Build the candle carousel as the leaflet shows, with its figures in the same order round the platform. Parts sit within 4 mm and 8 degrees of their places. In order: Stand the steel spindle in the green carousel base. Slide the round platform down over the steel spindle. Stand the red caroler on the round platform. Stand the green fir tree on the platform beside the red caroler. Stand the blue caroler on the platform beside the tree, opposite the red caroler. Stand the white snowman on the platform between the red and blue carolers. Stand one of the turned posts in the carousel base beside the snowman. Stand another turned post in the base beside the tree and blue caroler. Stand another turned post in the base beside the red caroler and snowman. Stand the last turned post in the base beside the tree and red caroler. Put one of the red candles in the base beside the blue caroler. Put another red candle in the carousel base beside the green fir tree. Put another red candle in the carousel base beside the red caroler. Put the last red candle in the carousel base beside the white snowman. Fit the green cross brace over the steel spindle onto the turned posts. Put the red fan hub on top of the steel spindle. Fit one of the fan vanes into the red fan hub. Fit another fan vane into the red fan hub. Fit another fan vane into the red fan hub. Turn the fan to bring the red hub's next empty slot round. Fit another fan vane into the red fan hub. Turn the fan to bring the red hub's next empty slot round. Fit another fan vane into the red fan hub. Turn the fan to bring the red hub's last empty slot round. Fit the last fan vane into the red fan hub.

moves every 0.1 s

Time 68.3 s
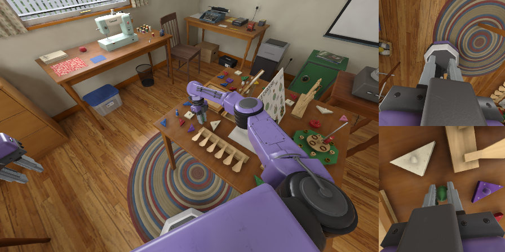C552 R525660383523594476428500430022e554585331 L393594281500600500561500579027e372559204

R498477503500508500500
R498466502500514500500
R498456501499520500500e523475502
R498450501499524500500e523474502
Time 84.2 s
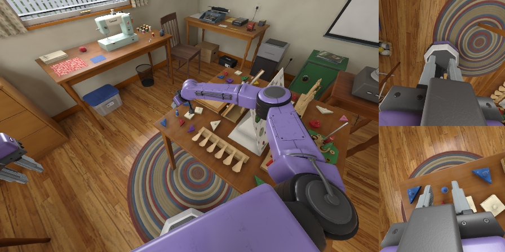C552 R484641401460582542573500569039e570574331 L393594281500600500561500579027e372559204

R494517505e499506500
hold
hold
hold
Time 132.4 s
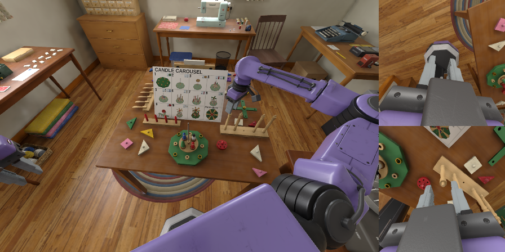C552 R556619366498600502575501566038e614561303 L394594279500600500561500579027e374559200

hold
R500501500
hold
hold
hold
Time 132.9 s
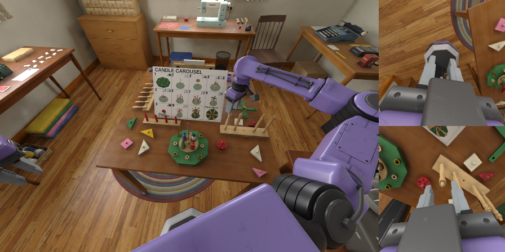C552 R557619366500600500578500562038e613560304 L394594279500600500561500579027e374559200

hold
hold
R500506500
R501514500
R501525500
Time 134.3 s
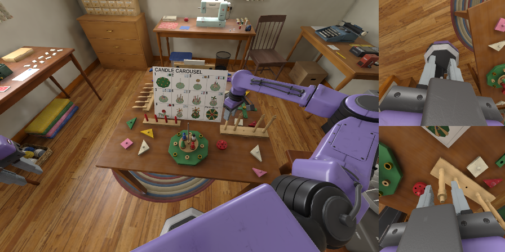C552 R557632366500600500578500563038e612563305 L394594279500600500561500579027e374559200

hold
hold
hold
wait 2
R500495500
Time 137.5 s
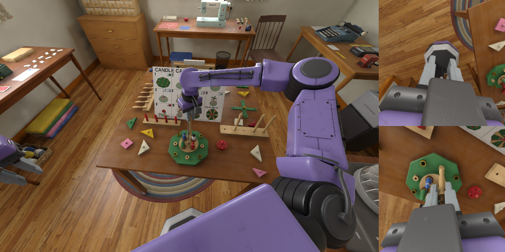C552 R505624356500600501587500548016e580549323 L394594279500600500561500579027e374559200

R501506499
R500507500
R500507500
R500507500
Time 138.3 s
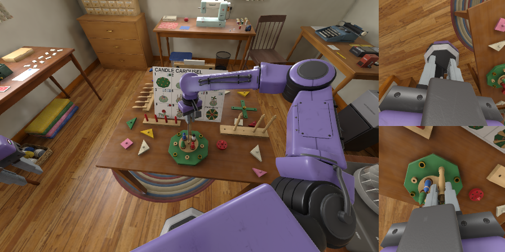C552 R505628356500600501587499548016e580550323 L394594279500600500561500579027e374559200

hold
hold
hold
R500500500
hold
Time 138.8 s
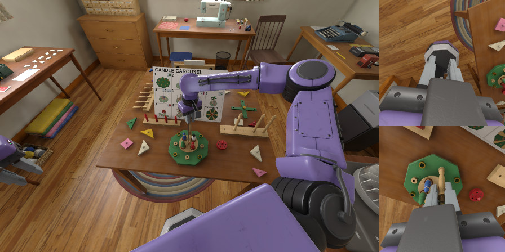C552 R505628356500600502587499548016e580550323 L394594279500600500561500579027e374559200

hold
hold
hold
hold
R500500500500500500514
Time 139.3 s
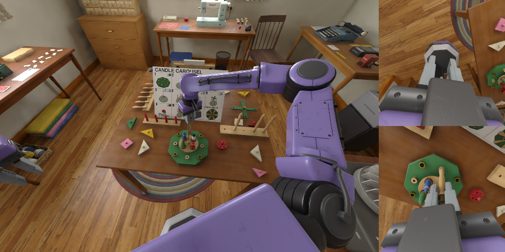C552 R505628356500600501587499548016e580550323 L394594279500600500561500579027e374559200

hold
hold
R500500500
R500497500
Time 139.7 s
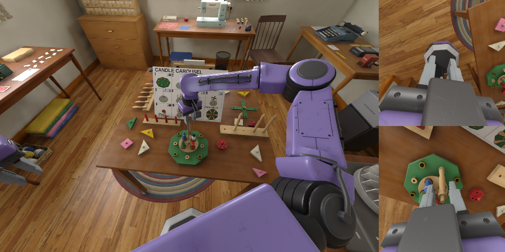C552 R505628356500600501587499548030e580550323 L394594279500600500561500579027e374559200

R500491500
R503481500
R507469499
R519464498
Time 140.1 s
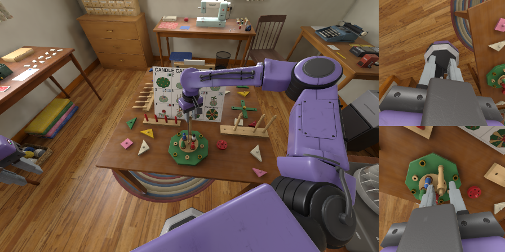C552 R506622356500600502587499548030e581548322 L394594279500600500561500579027e374559200

R535467496499500500500e534493484
R551477494e547502479
R562488494e555512475
R569498497e557519471
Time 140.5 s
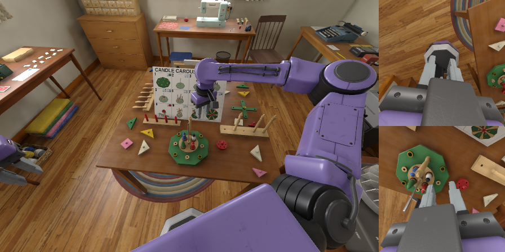C552 R521615354499600501588500548030e593547316 L394594279500600500561500579027e374559200

R571503501e555525469
R572507506
R572508511
R571508516499500499508
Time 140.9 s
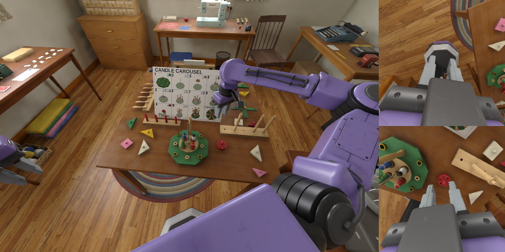C552 R544616356499600501587500548030e609555306 L394594279500600500561500579027e374559200

R570508519
R565507521
R558507520
R546505517
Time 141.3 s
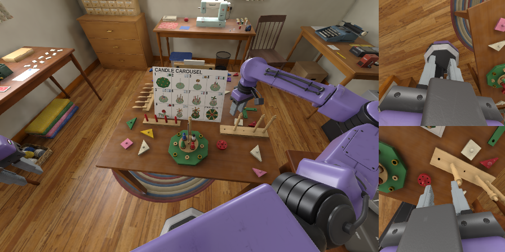C552 R563618362499600500587501549038e617563298 L394594279500600500561500579027e373559200

R534504512
R521503508
hold
R505501502
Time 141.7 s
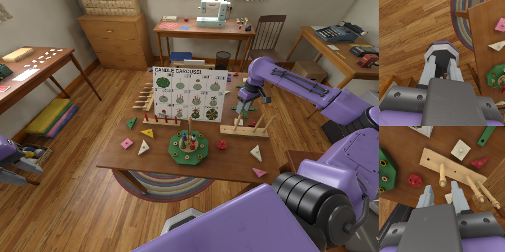C552 R570619365500600500587500549038e619565296 L394594279500600500561500579027e373559200

hold
hold
hold
R500506500
R500513500
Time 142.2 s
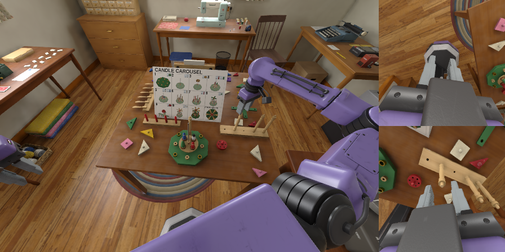C552 R570620365500600500587500548038e619565296 L394594279500600500561500579027e373559200

R500525500
R500533500
R500532500
R501526500
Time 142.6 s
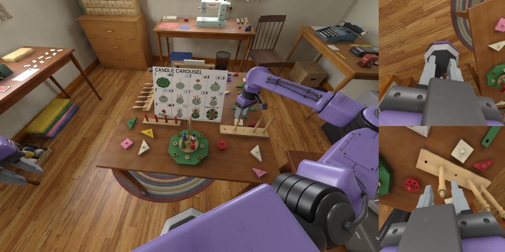C552 R570629365500600500587500548038e619566297 L394594279500600500561500579027e373559200

R500515500
hold
hold
hold
hold
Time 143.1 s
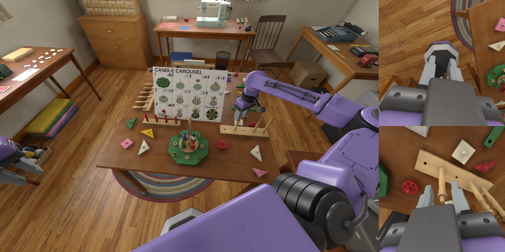C552 R570632365500600500587500548038e619566297 L394594279500600500561500579027e374559200

R500500500500500500471
hold
hold
hold
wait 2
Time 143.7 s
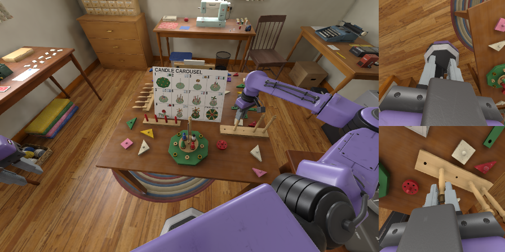C552 R570632365500600500587500548016e619566297 L394594279500600500561500579027e373559200

R500494500
R499488500
R495483500
R487482501500499500500
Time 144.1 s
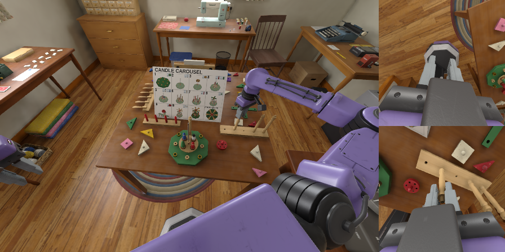C552 R570629365500600500587500548016e619566297 L394594279500600500561500579027e373559200

R471483503500498500500
R456485506500497500500e478481525
R442489508500497500500
R433491509500497500500
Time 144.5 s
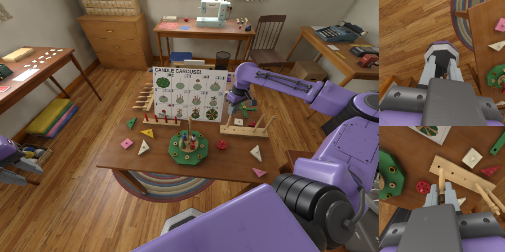C552 R559625366500600500586500551016e613561303 L394594279500600500561500579027e373559200

R428493510500497501500
R426494510500497501500
R425495509e446482533
R425496507501498501500e444487530
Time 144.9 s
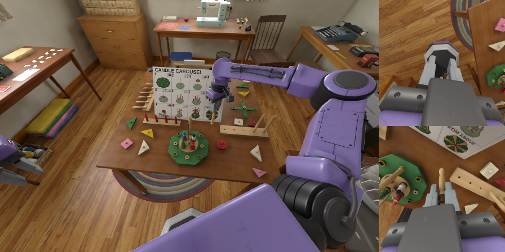C552 R534622370501600500585500553016e598553315 L394594279500600500561500579027e374559200

R425496504501497501500e444491526
R425496500501497501500
R426496492500496501500
R428496484500496501500
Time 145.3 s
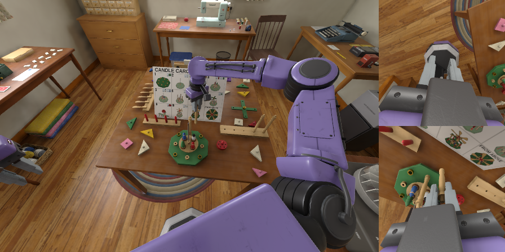C552 R514621370500600500583500556016e580549322 L394594279500600500561500579027e374559200

R434495472500496501500e457492507
R442496460501496501500e467491503
R454497447501496501500e479489499
R465498440500496500500e486487497
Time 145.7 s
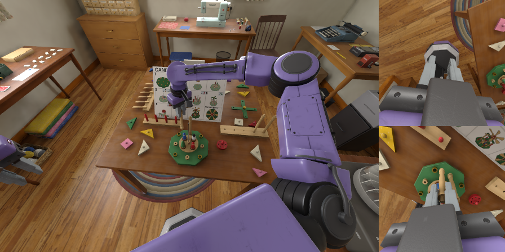C552 R493620357500600501580500560016e568546324 L394594279500600500561500579027e374559200

R474501441e490489497
R481504448499498500500
R487507463499498500500
R492508476500498500500
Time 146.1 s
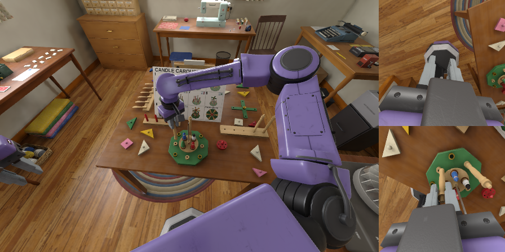C552 R486621342500600500579500562016e565543324 L394594279500600500561500579027e374559200

R496507487
hold
R500502498
hold
hold
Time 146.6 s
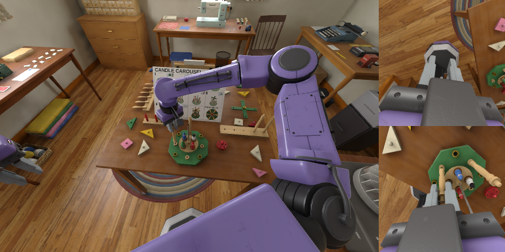C552 R486623340500600501578500563016e564543323 L394594279500600500561500579027e374559200

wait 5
R501500501501500501500
R501502501502500502500
R501503501503500503500
R500505501503500503500
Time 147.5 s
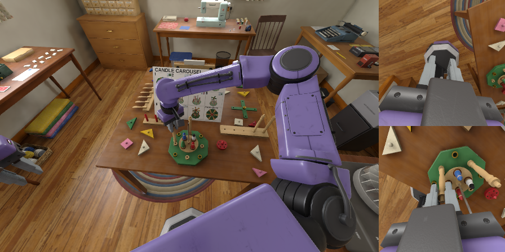C552 R486623340499600502578500563016e565543323 L394594279500600500561500579027e374559200

R500505501503500502500
R500506500
R500507500
R500507500
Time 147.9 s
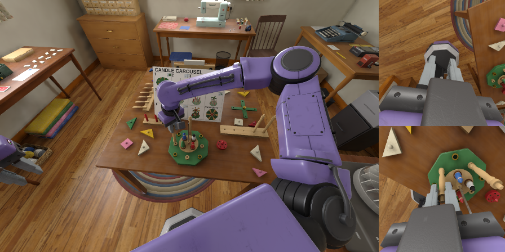C552 R486625341497600505578499563016e566543324 L394594279500600500561500579027e374559200

R500507500
R500500500
hold
hold
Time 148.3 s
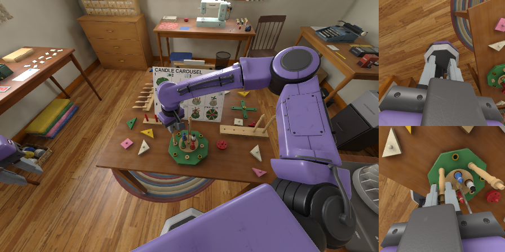C552 R486625341497600505578499563016e566543324 L394594279500600500561500579027e374559200

hold
hold
hold
R500499500
R500498500499500499500
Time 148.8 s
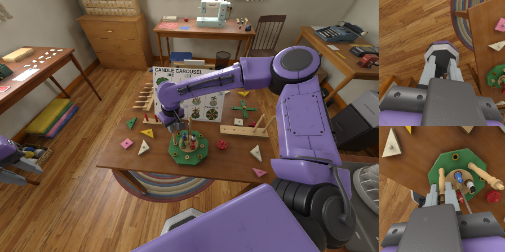C552 R486625341497600505578499563016e566543323 L394594279500600500561500579027e374559200

hold
R500498500
hold
hold
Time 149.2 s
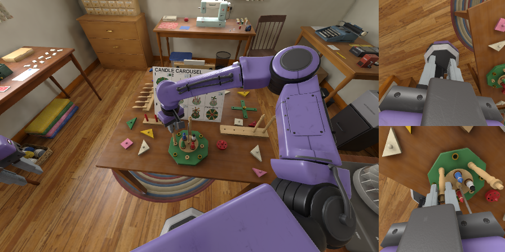C552 R486625341498600504578499563016e565543323 L394594279500600500561500579027e374559200

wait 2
R500502500
R500504500
R500506499
R500506499
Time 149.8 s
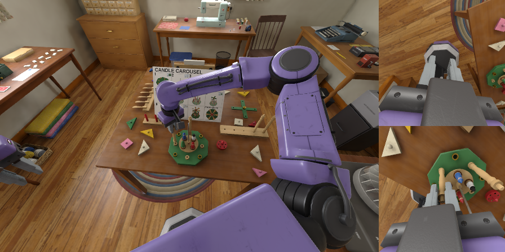C552 R486625341498600504578499563016e565543324 L394594279500600500561500579027e374559200

R500508499
R500500500
R501500501
hold
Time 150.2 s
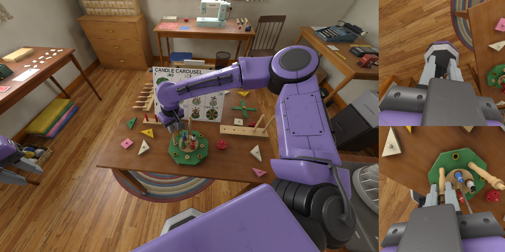C552 R486625341498600504578499563016e565543324 L394594279500600500561500579027e374559200

hold
hold
hold
R500499499
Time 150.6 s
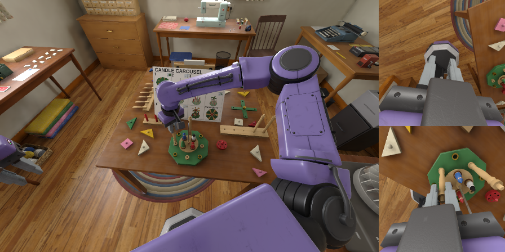C552 R486625341498600504578499563016e565543323 L394594279500600500561500579027e374559200

R500498500
hold
R500498500
hold
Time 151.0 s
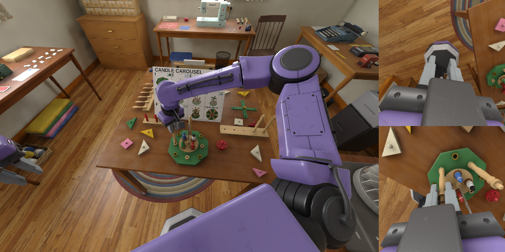C552 R486625341498600504578499563016e565543323 L394594279500600500561500579027e374559200

hold
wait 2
R500502500
R500504499499500500500
R501506499
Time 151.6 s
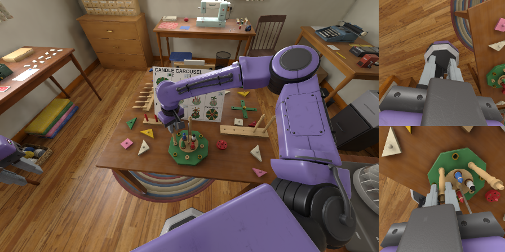C552 R486625341498600504578500563016e565543323 L394594279500600500561500579027e374559200

R501506500
R501508500
R500500500
hold
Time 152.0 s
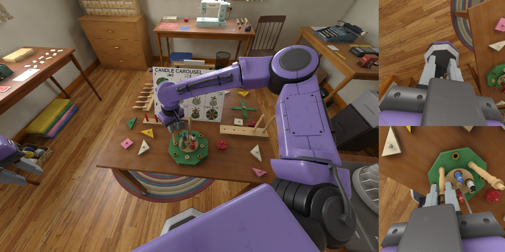C552 R486626341498600503578500563016e565543324 L394594279500600500561500579027e373559200

hold
hold
hold
hold
